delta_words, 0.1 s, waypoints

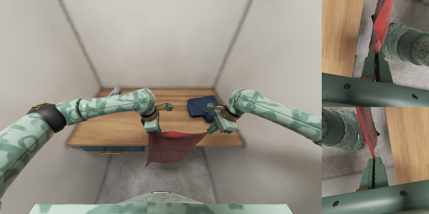R 241 457 282, -27 96 0, -1 0 100, 2. L -11 455 278, 26 97 -2, -1 -1 -100, 5. Base. Head 0 46. Camera 1560, 0 72 70, 100 0 0

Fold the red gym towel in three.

R left 2 up 1 near 1 tipaway 0 close 2 L left 1 up 1 near 1 tipaway 0 close 2 B500500499 E502500
